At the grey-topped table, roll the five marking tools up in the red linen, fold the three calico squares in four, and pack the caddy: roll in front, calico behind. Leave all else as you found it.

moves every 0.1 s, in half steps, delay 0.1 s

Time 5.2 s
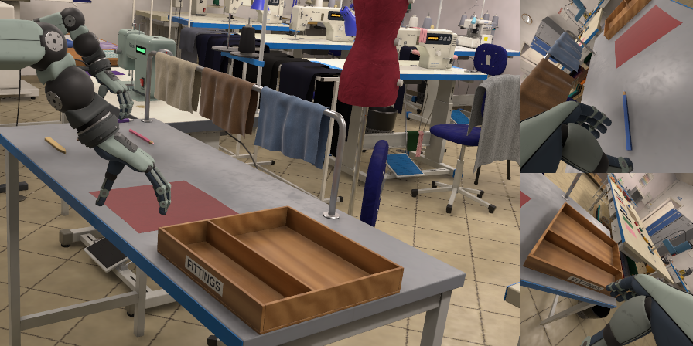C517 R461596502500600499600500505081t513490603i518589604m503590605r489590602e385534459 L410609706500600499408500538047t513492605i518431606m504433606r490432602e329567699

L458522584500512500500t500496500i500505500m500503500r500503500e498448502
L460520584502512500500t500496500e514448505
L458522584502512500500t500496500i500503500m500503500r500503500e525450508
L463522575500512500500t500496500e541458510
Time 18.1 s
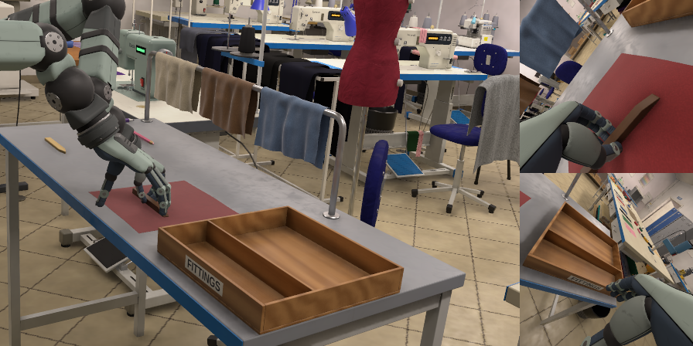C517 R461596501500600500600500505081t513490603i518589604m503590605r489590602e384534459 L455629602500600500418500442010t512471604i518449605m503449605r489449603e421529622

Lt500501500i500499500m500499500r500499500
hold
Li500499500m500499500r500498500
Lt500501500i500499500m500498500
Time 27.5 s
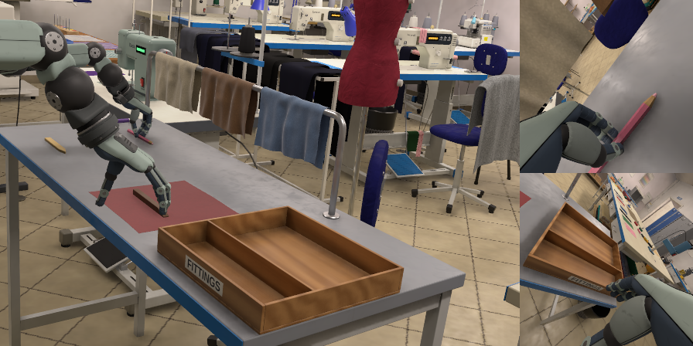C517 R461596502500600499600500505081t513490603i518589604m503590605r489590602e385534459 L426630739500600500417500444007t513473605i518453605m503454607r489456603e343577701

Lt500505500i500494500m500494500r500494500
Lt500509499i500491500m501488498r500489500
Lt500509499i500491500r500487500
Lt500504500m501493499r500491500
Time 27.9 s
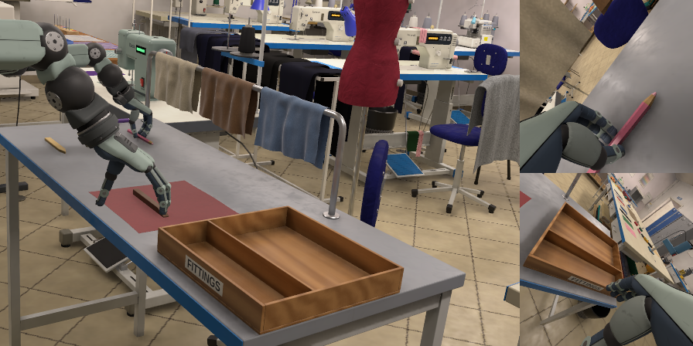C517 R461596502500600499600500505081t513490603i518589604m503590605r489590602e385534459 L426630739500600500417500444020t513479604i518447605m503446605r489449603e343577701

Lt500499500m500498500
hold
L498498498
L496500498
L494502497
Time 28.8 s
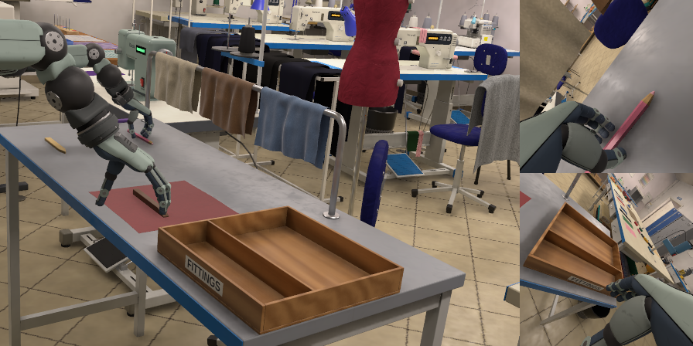C517 R461596502500600499600500505081t513490603i518589604m503590605r489590602e385534459 L426630739500600500417500444025t512480604i518442605m503442605r489442603e343578701

Lt500498500i500501500m500501500r500503500
Lt500496500i500505500m500504500r500506500
hold
Lt500496500i500505500m500504500r500506500
Lt500497500i500506500m500504500r500506500
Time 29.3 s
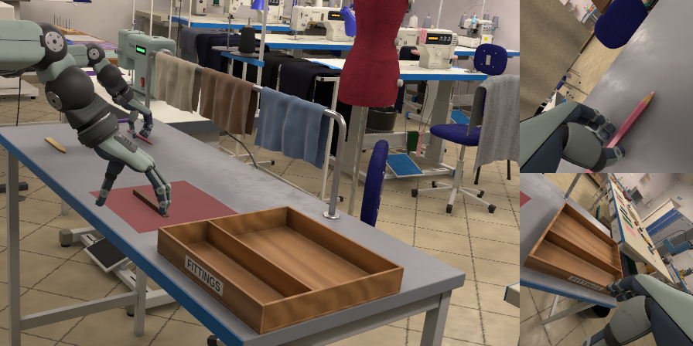C517 R461596502500600499600500505081t513490603i518589604m503590605r489590602e385534459 L426630739500600500417500444018t513476604i518445606m503445605r489448603e343578701

Lt500497500i500506500m500504500r500506500
L496504498t500497500i500506499m500504500r500506499
Lt500496500i500507499m500504500r500506499
Lt500496500i500506499m500504500
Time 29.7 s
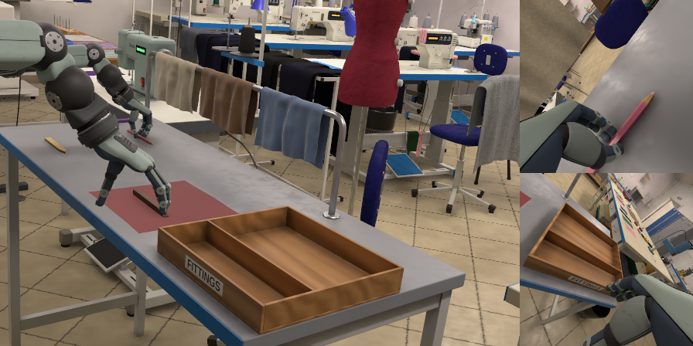C517 R461596502500600499600500505081t513490603i518589604m503590605r489590602e385534459 L426630739500600500417500444010t513473604i518451605m503450605r489454602e342578701

Lt500501500i500502500m500505500r501500500
Li500499500m500505500
Lt500497499i500502499m500500499r501502499
Lt501491498i500504499m500500499r500501499
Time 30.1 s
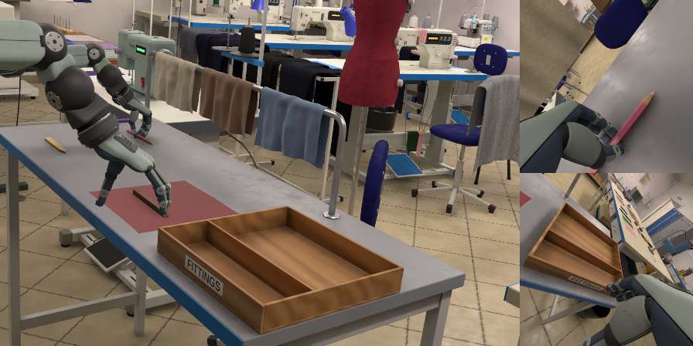C517 R461596502500600499600500505081t513490603i518589604m503590605r489590602e385534459 L426630739500600500417500444009t513474604i518452605m503453606r490455602e343578701

Lt501490498i500505499
hold
Lm500502499
hold
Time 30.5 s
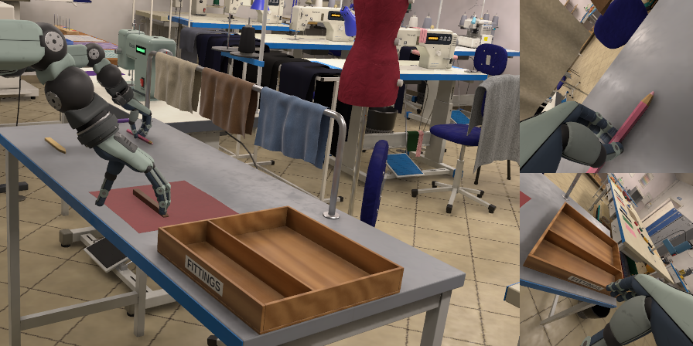C517 R461596502500600499600500505081t513490603i518589604m503590605r489590602e385534459 L426630739500600500417500444007t513472605i518452606m503452605r489455602e343578701

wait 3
L496500500
L496496500
L498490500
L498484500
L498482498t499495499i499505498
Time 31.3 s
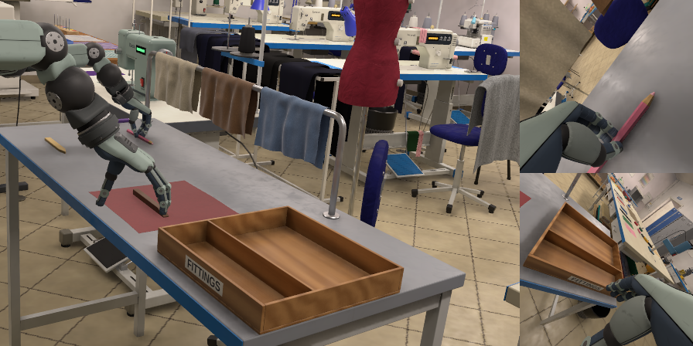C517 R461596502500600499600500505081t513490603i518589604m503590605r489590602e385534459 L426629739500600500417500444003t513469604i518453605m503453604r489455602e343577701

L498482498i499505498
L498482498t500497499i500502499m500501500
L498482500t501496498i500503499m500502500
Lt500501501i500500501m500501501r500502501
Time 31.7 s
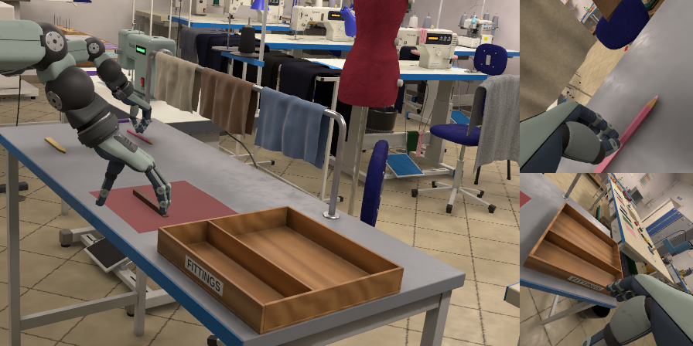C517 R461596502500600499600500505081t513490603i518589604m503590605r489590602e385534459 L425626739500600500417500444000t512465603i518456604m503454604r489455602e343576701

Lt500500502i500502501m500503501
L500498498m500503501
Lt500497500
L498498498t501497499i500503499m500501500
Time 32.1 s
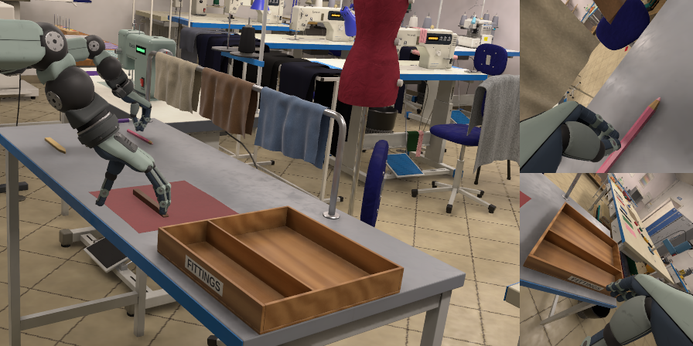C517 R461596502500600499600500505081t513490603i518589604m503590605r489590602e385534459 L425625739500600500417500444000t512466605i518457606m503457605r489457603e343576702

Lt501500499i500498500m500501499
Lt500512502i501485503m501506491r501503497
L498498500t500524503i498469503m502510475r503513482
Lt500537501i497464500m501506464r503513464
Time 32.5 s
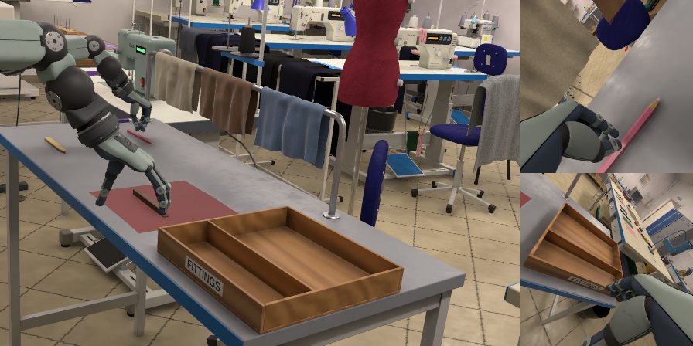C517 R461596502500600499600500505081t513490603i518589604m503590605r489590602e385534459 L425625739500600500417500444009t512475606i518443608m504464595r490462598e343576702

Lt501532498i496472497m501500470r502506461
Lt500524496i496481496r500497471
Lt500513497i497489497
Lm500499497
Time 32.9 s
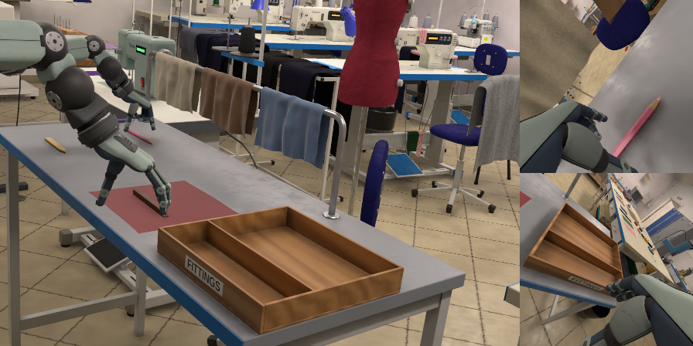C517 R461596502500600499600500505081t513490603i518589604m503590605r489590602e385534459 L425625739500600500417500444056t513508604i513414605m505464566r492467557e343576702

Lm500499497r499499498
L498498498t500497501i500502501
L499498494t500493501i500506501
L499500492t500490498i500510498
L499502492t500489492i500511493
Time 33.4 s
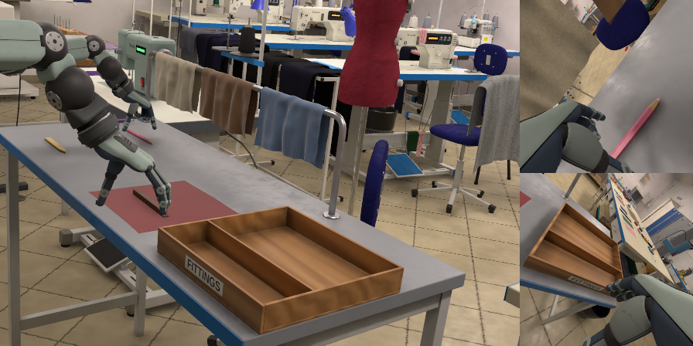C517 R461596502500600499600500505081t513490603i518589604m503590605r489590602e385534459 L426625738500600500417500444053t513505605i513416605m505463563r491466555e343576701

L501504492t500489488i500510489
L501506494t500490488i500509489
L498504498t500491492i500509492
Lt501490496i501510496
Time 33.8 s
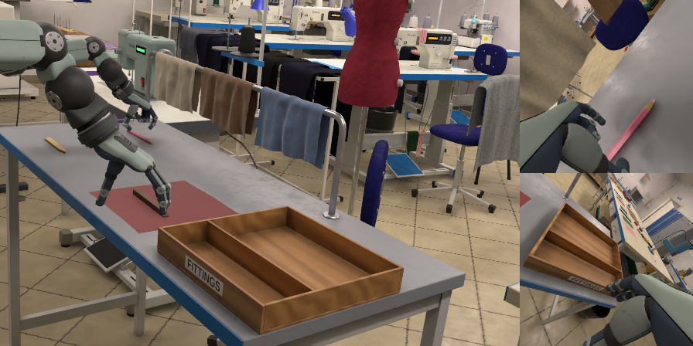C517 R461596502500600499600500505081t513490603i518589604m503590605r489590602e385534459 L426626737500600500417500444032t513491593i513430594m505463563r491466555e343577701

Lt501490499i501510499
Lt501495499i501505500
Lt500498500i500505500
Li500503500
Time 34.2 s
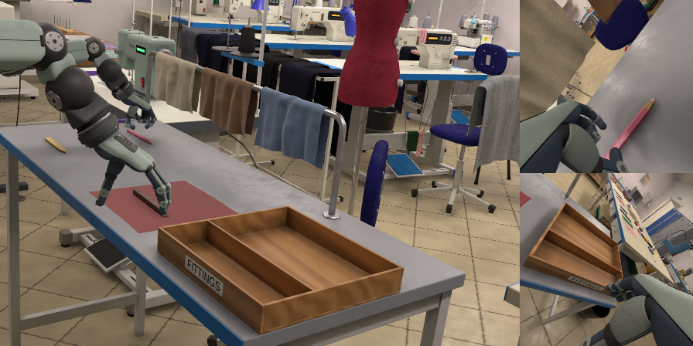C517 R461596502500600499600500505081t513490603i518589604m503590605r489590602e385534459 L426626737500600500417500444018t514482590i514440591m505463563r491466555e343577701

hold
Lt500497500
Lt500499500i500501500
Lt501497499i501504499m500500498r500500499
Lt501499500i500500501m500500499r501500500
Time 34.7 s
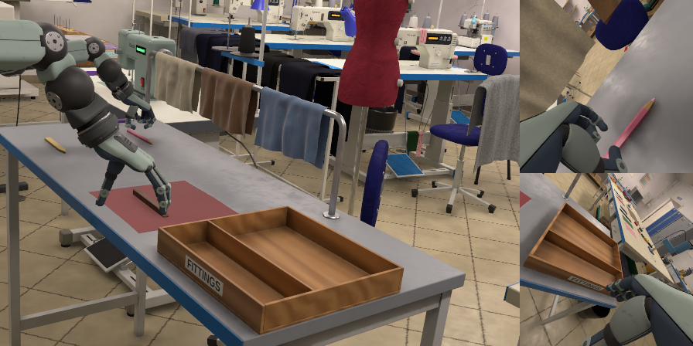C517 R461596502500600499600500505081t513490603i518589604m503590605r489590602e385534459 L426626737500600500417500444014t514480590i514443591m505464562r491466555e343577701

Li500501500
Lt500499500i499498500m500500501r500500501
Lt500499500i500499500
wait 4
L498502498
L498508500
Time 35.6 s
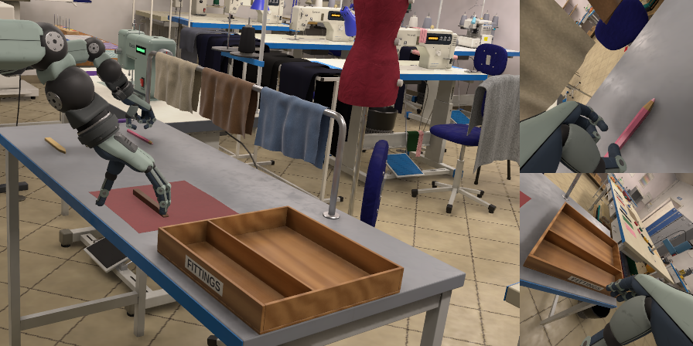C517 R461596502500600499600500505081t513490603i518589604m503590605r489590602e385534459 L426627737500600500417500444012t514478590i514443592m505464562r491466556e343577701

L498514500
L498516500
L498518500
L498518500
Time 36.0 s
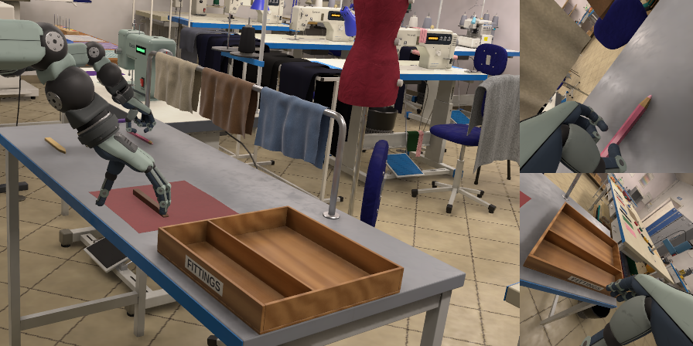C517 R461596502500600499600500505081t513490603i518589604m503590605r489590602e385534459 L426630738500600500417500444012t514478590i514443592m505464562r491466556e342577701

L496514500
L498508500
L498504500
hold
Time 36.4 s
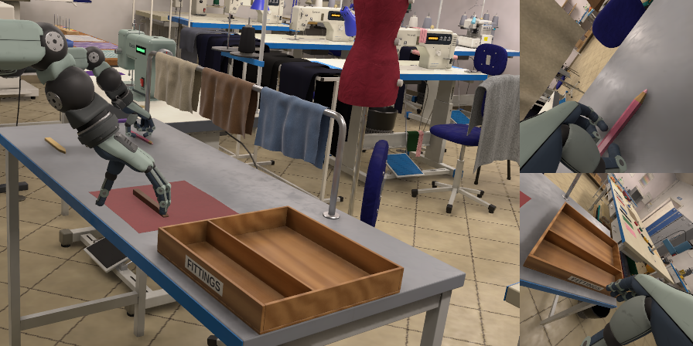C517 R461596502500600499600500505081t513490603i518589604m503590605r489590602e385534459 L426633738500600500417500444012t514478590i514443592m505464562r491466556e342578701

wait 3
L498500498
hold
L498502500
hold
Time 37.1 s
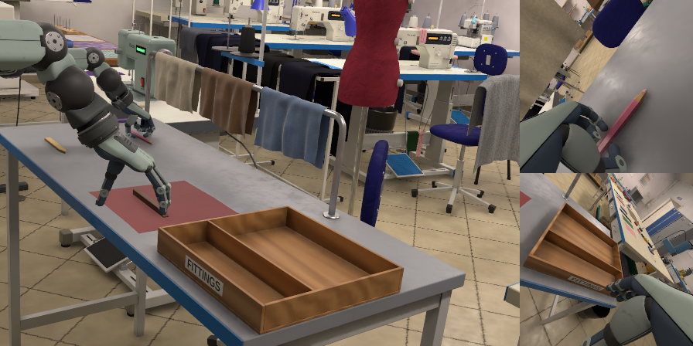C517 R461596502500600499600500505081t513490603i518589604m503590605r489590602e385534459 L426633738500600500417500444012t514478590i514443592m505464562r491466556e342578701

L498500498
L498500498
L498502498
hold
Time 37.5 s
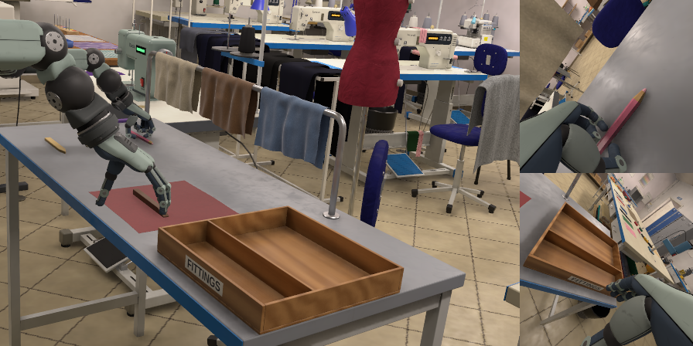C517 R461596502500600499600500505081t513490603i518589604m503590605r489590602e385534459 L426634738500600500417500444012t514478590i514443592m505464562r491466556e342578701

L498502500
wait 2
Lt500498500i500501500
Lt500495500i500504500
hold
Li500504501
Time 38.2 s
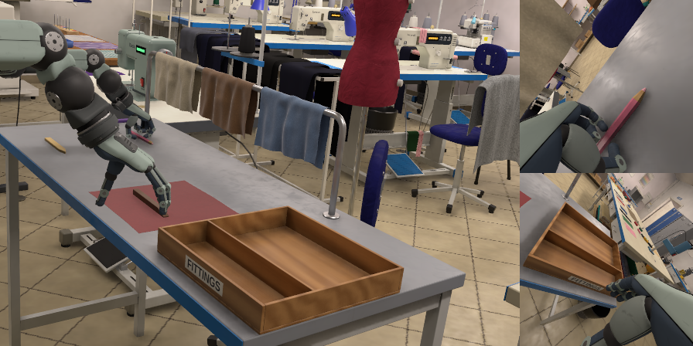C517 R461596502500600499600500505081t513490603i518589604m503590605r489590602e385534459 L426634738500600500417500444009t514476590i515445591m505464562r491466556e342578701

Li500504501
Lt500499500i500504501
Lt500498500i500505500
Lt500498500i500505500
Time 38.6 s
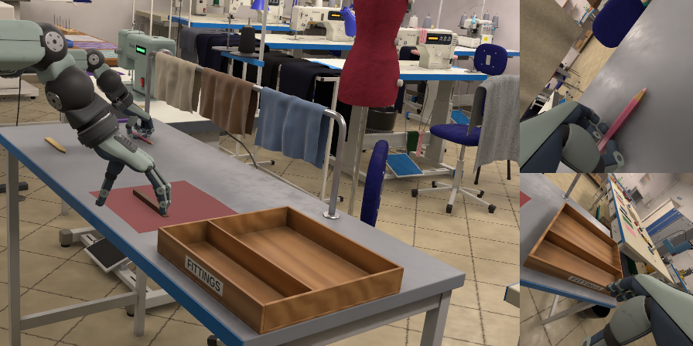C517 R461596502500600499600500505081t513490603i518589604m503590605r489590602e385534459 L426634738500600500417500444004t514473591i515449592m505464562r491466556e342578701

Lt500502500i500501500
Lt500499499i500502499m500500499r500500499
Lt501497498i501503498m500500497r500500497
hold
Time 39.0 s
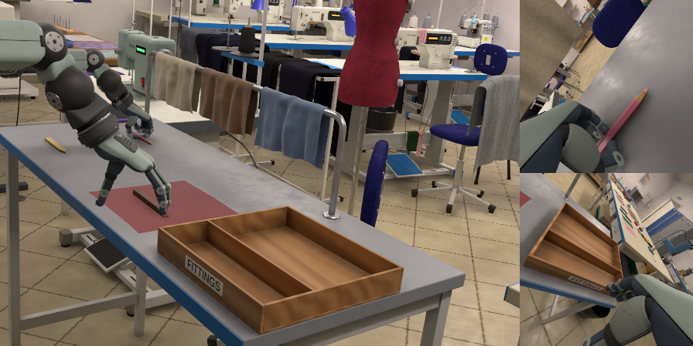C517 R461596502500600499600500505081t513490603i518589604m503590605r489590602e385534459 L426634738500600500417500444004t514474590i515451591m505464562r491466555e342578701

L498500498t501496498m500500497
Lm500500497r500500498
L498500498t500497499i500503500r500500498
Lm500500497r500500498
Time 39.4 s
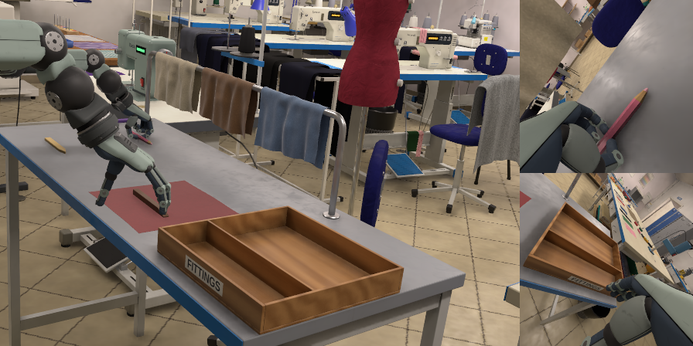C517 R461596502500600499600500505081t513490603i518589604m503590605r489590602e385534459 L426634738500600500417500444002t515472590i516452591m505463558r491466552e342578701

hold
Lt500496499m500500498r500499498
hold
hold
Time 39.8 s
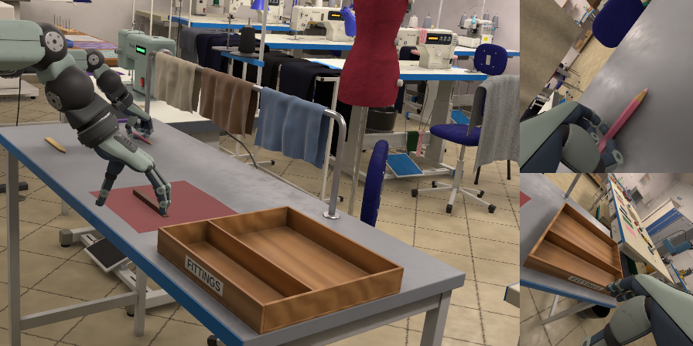C517 R461596502500600499600500505081t513490603i518589604m503590605r489590602e385534459 L426634738500600500417500444002t515472590i515452591m505463555r491466550e342578701

L498494500
L498490500i501504499m500499499r500499499
L498484500
L498480498
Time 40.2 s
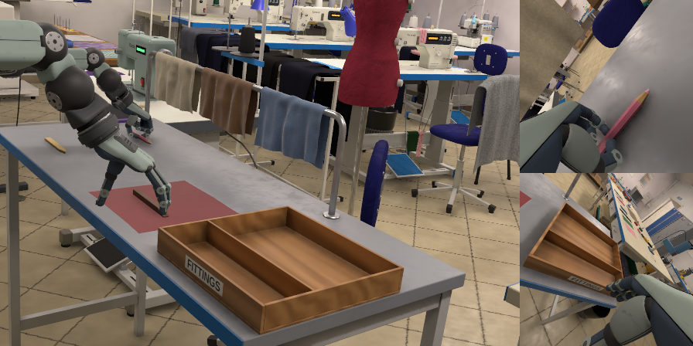C517 R461596502500600499600500505081t513490603i518589604m503590605r489590602e385534459 L425633738499600500417500444002t515472590i516452592m505463554r491465549e342578701

L500478498
L498478498
L498474496
L501472488
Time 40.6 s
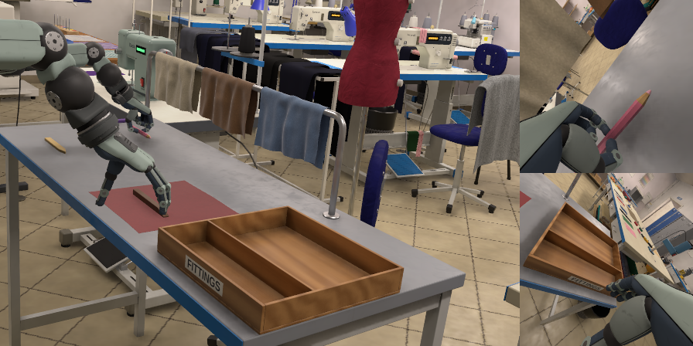C517 R461596502500600499600500505081t513490603i518589604m503590605r489590602e385534459 L426628738500600500417500444002t515472590i516452592m505462554r491464548e342577701

L506466475
L510466459
L518474437
L526486422
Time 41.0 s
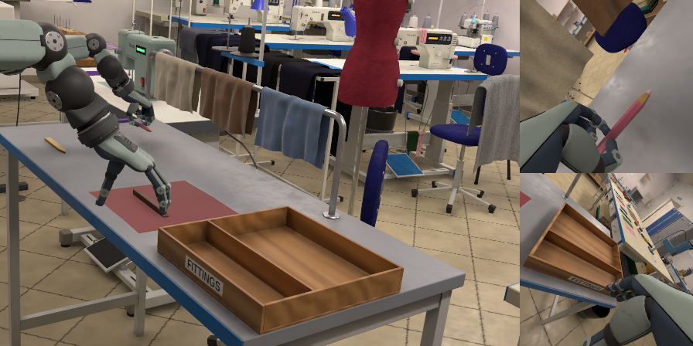C517 R461596502500600499600500505081t513490603i518589604m503590605r489590602e385534459 L428622729500600500417500444002t515472590i516452592m505462554r491464548e343575702

L528494414
L529496412
L526496414
L526494414
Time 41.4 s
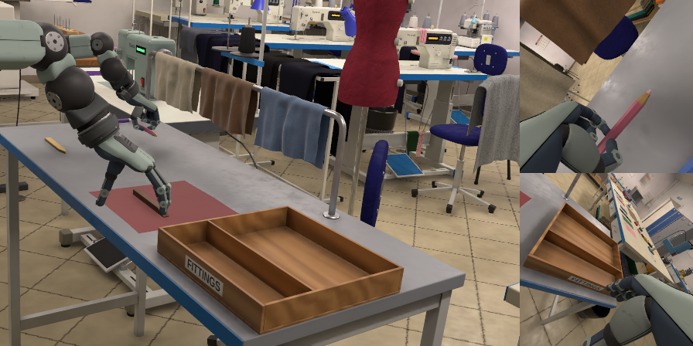C517 R461596502500600499600500505081t513490603i518589604m503590605r489590602e385534459 L435621711500600501417500444002t515472590i516452592m505462554r491464548e349569703

L529496412
L529496412
L529496412
L527496412498498500500
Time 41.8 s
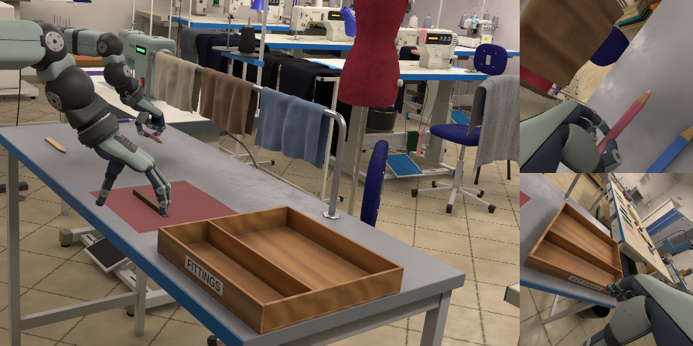C517 R461596502500600499600500505081t513490603i518589604m503590605r489590602e385534459 L441620692500600501417500444002t515472590i516452592m505462554r491464548e362555704

L526496414
L526496414498500500500
L527496412
L523496412t501496499i500505497
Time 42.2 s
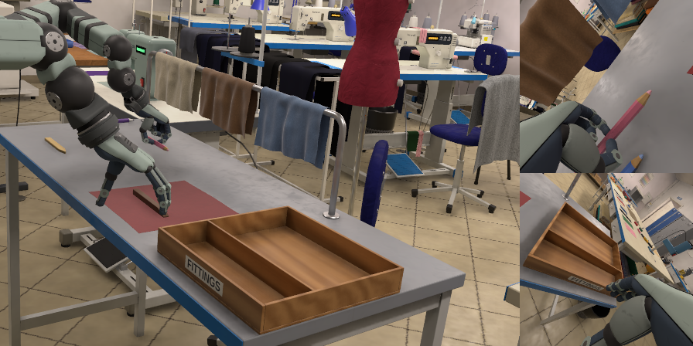C517 R461596502500600499600500505081t513490603i518589604m503590605r489590602e385534459 L447620674499600501418500443002t515472590i516452592m505462554r491464548e383541696

L517498411
L513500409498500500500
L511500411e578460419
L511502411e575464409
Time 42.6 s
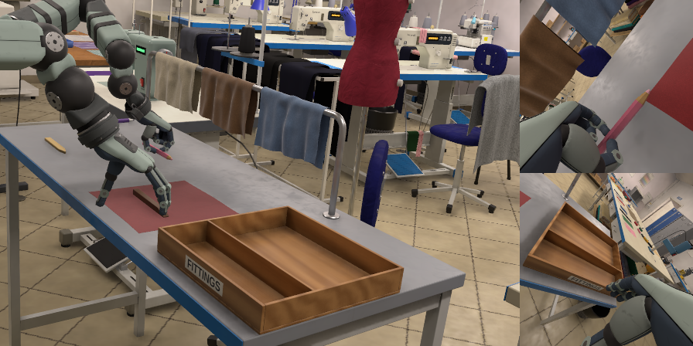C517 R461596502500600499600500505081t513490603i518589604m503590605r489590602e385534459 L451620654500600500418500443002t515472591i516453591m505462554r491464548e401532681

L511502411e568466400
L511502411e558472397
L511500411e548480400
L509502410e536480395
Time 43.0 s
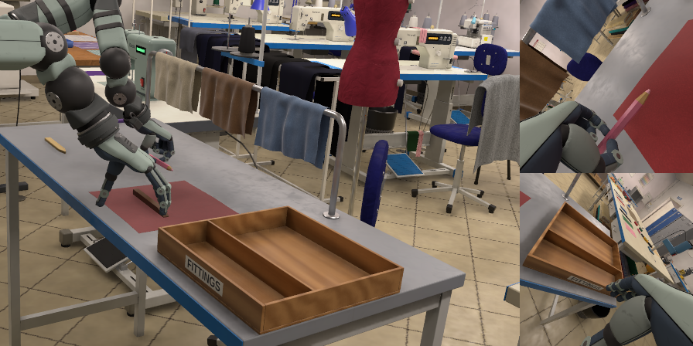C517 R461596501500600499600500505081t513490603i518589604m503590605r489590602e385534459 L454620635500600500418500443002t515472591i516453591m505462554r491464548e414526659

L508502414e528486400
L510500415i501503499e525500412
L510500421
L507502430
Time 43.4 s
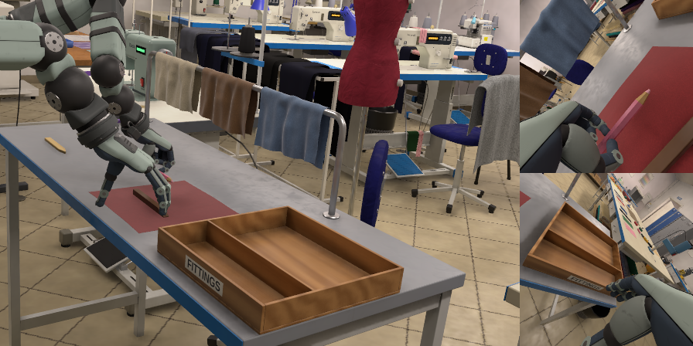C517 R461596501500600500600500505081t513490603i518589604m503590605r489590602e384534459 L457620616500600500418500443002t515472591i516453591m505462554r491464548e419524639

L506506440e508506436
L505510450e502502438
L503518466e504510454
L500526482
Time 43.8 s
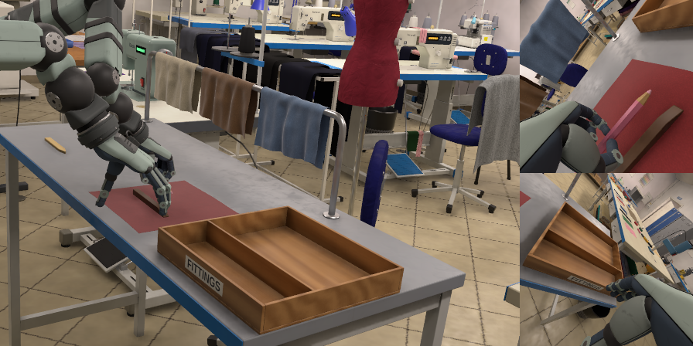C517 R461596501500600500600500505081t513490603i518589604m503590605r489590602e385534459 L458623605500600500418500443002t515472591i516453591m505462554r491464548e420526626

L498526496
L498520502
hold
hold
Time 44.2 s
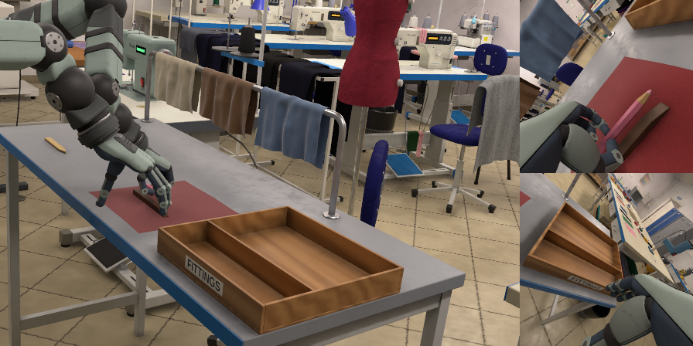C517 R461596501500600500600500505081t513490603i518589604m503590605r489590602e385534459 L458627604500600500418500443002t515472591i516453591m505462554r491464548e421529624

hold
hold
hold
L498500504
L497500506
